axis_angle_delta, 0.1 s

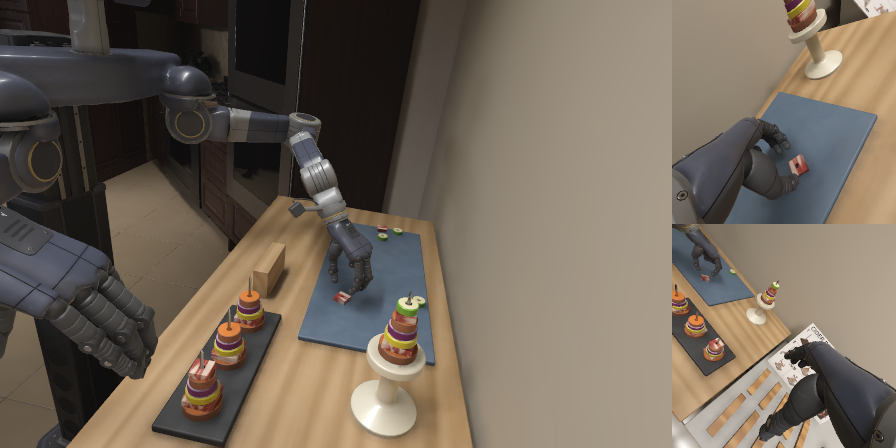R 442 -433 273, -1 1 -100, 88 48 0, 96, tips 15 -12 123, 21 106 124, 4 106 125, -13 107 122, -28 104 102. L 555 108 60, 0 0 -100, -95 30 0, 38, tips 15 -21 125, 24 -73 126, 6 -73 126, -10 -40 66, -22 -39 60. Base. Camera 717 -625 542, -24 88 -42, 94 32 12

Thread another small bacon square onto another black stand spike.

right position: 0.0 0.0 0.0
left position: 0.0 0.0 -2.5; rotation: 0.23 -0.11 0.97 1.4; gripper: 2.5; thumb: 0.0 -0.6 0.0; index: 0.0 0.6 0.0; middle: 0.0 0.6 0.0; ring: 0.0 0.0 -0.1; little: 0.0 0.0 0.0
base: 0.0 0.0 0.0
